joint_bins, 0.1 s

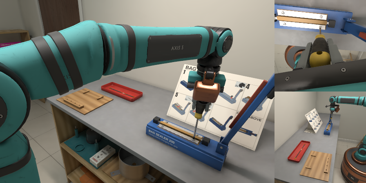R joints 33 -4 95 0 88 145, 530 -309 220, 1 0 -100, 3 -100 0, 33. Base. Camera -42 -281 518, 85 32 -42, 36 -93 2

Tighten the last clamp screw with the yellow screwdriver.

128 128 127 128 129 137 53 128 128 128
